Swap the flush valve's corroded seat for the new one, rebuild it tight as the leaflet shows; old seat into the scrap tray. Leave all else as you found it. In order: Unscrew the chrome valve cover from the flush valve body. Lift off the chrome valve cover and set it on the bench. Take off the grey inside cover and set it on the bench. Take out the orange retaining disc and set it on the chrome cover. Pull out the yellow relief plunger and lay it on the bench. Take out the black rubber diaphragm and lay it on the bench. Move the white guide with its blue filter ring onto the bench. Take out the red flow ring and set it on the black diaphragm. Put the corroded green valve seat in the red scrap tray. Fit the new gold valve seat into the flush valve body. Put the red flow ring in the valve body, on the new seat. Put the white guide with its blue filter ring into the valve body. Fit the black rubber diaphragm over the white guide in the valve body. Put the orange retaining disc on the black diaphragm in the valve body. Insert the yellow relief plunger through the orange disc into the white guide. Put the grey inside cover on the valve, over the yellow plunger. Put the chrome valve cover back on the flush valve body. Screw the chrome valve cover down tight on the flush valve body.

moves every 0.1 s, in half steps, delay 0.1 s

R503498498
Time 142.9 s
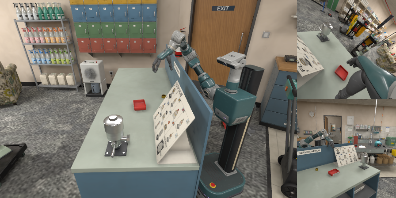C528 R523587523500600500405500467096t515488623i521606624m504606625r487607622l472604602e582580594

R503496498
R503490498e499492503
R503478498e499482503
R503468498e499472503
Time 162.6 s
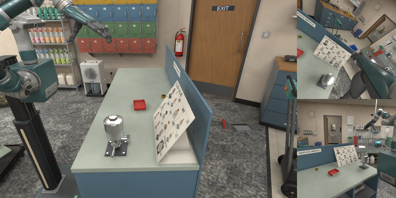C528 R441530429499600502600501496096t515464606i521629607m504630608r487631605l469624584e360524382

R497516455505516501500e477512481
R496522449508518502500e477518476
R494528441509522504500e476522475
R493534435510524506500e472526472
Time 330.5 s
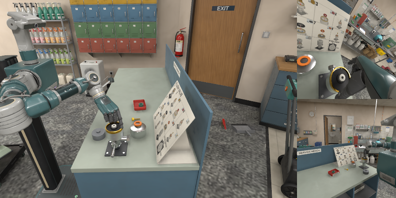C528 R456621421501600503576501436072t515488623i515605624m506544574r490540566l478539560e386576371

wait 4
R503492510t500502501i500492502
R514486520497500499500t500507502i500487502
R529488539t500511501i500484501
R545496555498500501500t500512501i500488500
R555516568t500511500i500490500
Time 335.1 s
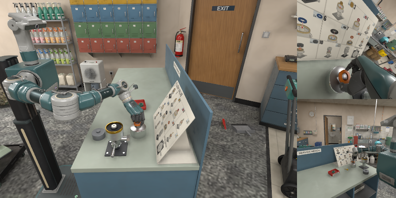C528 R484643451500600500576500435025t515519625i515573625m506544566r490541558l479540553e415584401

R496462500
R488452491501500502500m500501498r500501499l500501499
R478444478505500504500e485472474
R466438462506500506500e474468459
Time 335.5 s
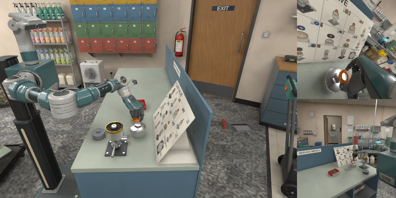C528 R481633449498600501576502435025t515519625i515574625m506545563r490542557l478541551e413580398

R458434451507500508500r499501499l500501499e462468446
R449438444507500512500
R446442439507500512500
R441458434509500511500
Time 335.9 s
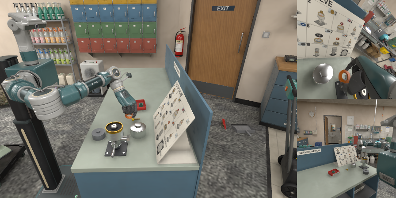C528 R471620437492599507576511436025t515519625i515574625m506545563r490542556l478542551e403574386

R439476431509500511500
R446496439507500512500
R456508452506500510500
R470512469
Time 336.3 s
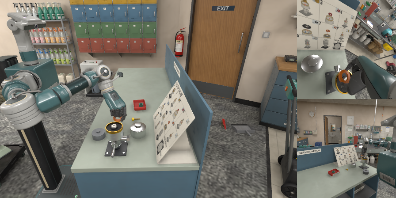C528 R459618424484598514575521437025t515519625i515574625m506545563r490542556l478542551e391576374

R480508481502500503500
R489504493
hold
hold
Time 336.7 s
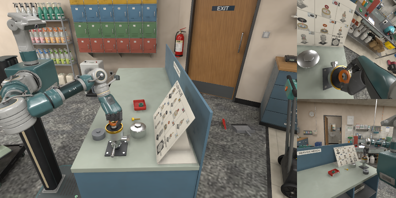C528 R457619421483597515574522437025t515519625i515574625m506545563r490542556l478542551e388576372

hold
R500506500
R500514500502500499500
R500518500504500500500
R498514501
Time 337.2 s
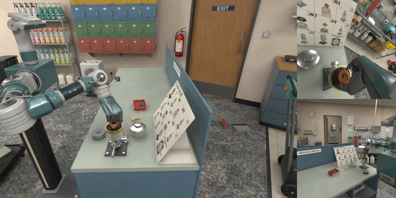C528 R457622421483597516574523437025t515519625i515574625m506545563r490542556l478542551e387578372

R497510502
R494506506
R494504506499500498500
R494502506498500497500
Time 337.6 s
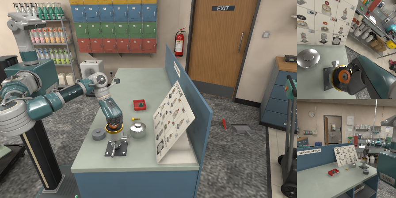C528 R457624421483597516574523437025t515519625i515574625m506545563r490542556l478542551e387578371

R494502506493500492500
R494502506488500486500e496494498
R494502506485500481500
R496502505486500480500
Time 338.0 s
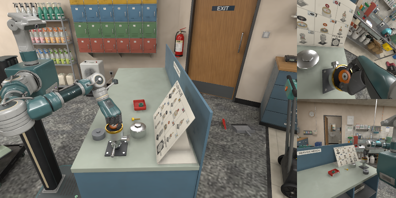C528 R456624422492599508576511436025t515520625i515574625m506545563r490542556l478542551e386578371

R497504502489500485500
R497502502492500491500
hold
hold
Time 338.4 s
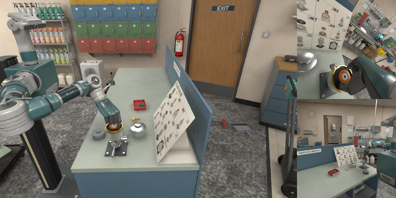C528 R456625422500600502577501436025t515520625i515574625m506545563r490542556l478542551e386578371

hold
R498500501499500498500t501504499i500495499
Rt500501500i500499500
Rt500499500i500501500
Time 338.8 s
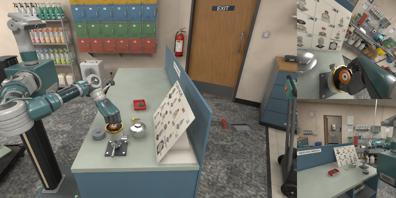C528 R456625421501600502577501436027t515518625i515575625m506545563r490542556l478542551e386578371

Rt499499500i500502500
Rt500498500i500502500
Rt500497500i500503500
Rt500495500i500504500m500499504r500500503l500499503
Rt500497500m500498507r500499503
R498496504m500499508r500498507l501498506
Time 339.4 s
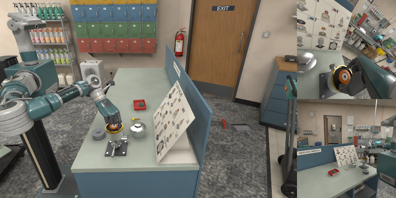C528 R456625421501600502577501436033t515514625i515579625m506543567r490542558l478541553e386578371

R498486504m500500506r500500504l501499503
R498472504t500504500i500497500m500501505r500499506l501499505
R499462510502502499500t500506500i500495500
R500458521503504498500i500495500
